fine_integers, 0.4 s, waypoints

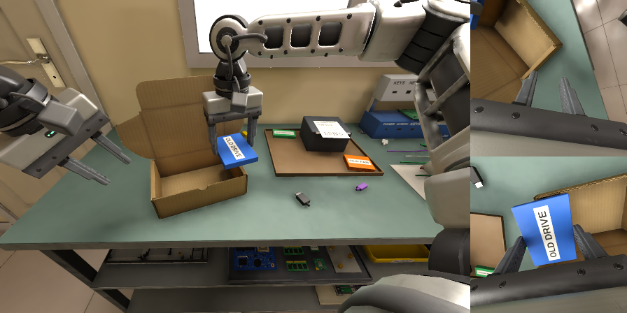R 430 -206 900, 0 -1 -100, 13 99 -1, 77. L 429 32 928, 15 -34 -93, -37 85 -37, 36. Base. Head -28 38. Camera 116 -41 1140, 69 -38 -61, -48 -88 0
43027,-20616,89995,-2102,-31328,85,7737,42934,3199,92841,-6107,29501,-5707,3597,0,0,0,-4971,6598

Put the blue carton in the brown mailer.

45037,-13174,87063,-2108,-31343,5,7567,43753,4986,94902,-11717,30708,-9369,3597,-1,0,-2,-4941,6601
